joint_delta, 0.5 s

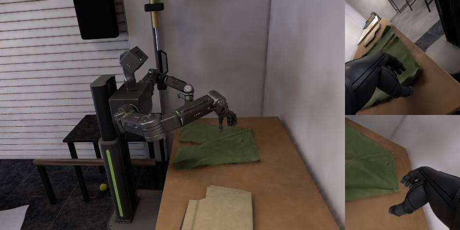R joints 111 52 -98 88 115 -64 -21, 564 -198 262, 0 0 -100, 57 82 0, 59, tips 13 4 105, 18 75 106, 3 75 105, -11 75 103, -24 77 91. L joints 91 98 -110 118 121 -64 -83, 315 337 46, 0 -4 -100, -1 100 -4, 39, tips 13 -14 104, 18 -65 105, 3 -66 105, -11 -66 102, -23 -67 91. Torso joints 624. Base. Camera 525 -1350 888, -17 89 -43, 99 15 -8

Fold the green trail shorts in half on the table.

R500500500500500500500501t500500500i500500500m500500500r500500500l500499500 L547507608537526399612511t500506500i500495500m500495500r500494500l500496500
